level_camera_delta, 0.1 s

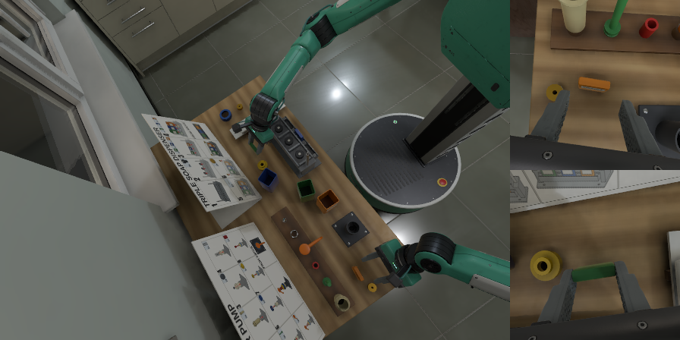R -156 905 398, -30 93 -23, -60 1 80, 43. L 204 866 -40, -47 85 -22, -41 0 91, 55. Camera 958, -16 94 31, 99 17 0

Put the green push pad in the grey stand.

R520460497500501500491 L500500500500500500500
